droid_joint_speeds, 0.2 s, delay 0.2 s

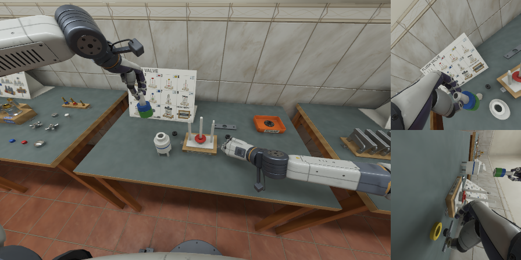R joints 75 61 -104 128 2 -35 14, 521 -146 53, 79 -10 -60, 15 99 3, 33, tips 15 13 124, 15 80 125, 6 43 74, -10 40 66, -22 39 60. L joints 129 55 -110 108 87 -70 50, 556 235 298, 0 0 -100, -100 8 0, 17, tips 16 -29 124, 24 -62 125, 6 -61 126, -10 -43 56, -22 -42 51. Torso joints 607. Base. Head 3 45. Camera 131 4 541, 71 4 -70, 6 -100 0

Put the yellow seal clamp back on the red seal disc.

[0.00, 0.01, 0.00, 0.00, 0.00, 0.00, 0.00, 0.65, 0.000, 0.000, 0.000, 0.000, 0.000, 0.000, 0.000, 0.000, 0.000, 0.000, 0.000, 0.000, 0.000, 0.000, 0.000, 0.00, 0.00, 0.00, 0.01, 0.00, 0.00, 0.01, 0.97, 0.000, 0.000, 0.000, 0.000, 0.000, 0.000, 0.000, 0.000, 0.000, 0.000, 0.000, 0.000, 0.000, 0.000, 0.000, 0.000, 0.000, 0.000, 0.00, 0.00, 0.00]
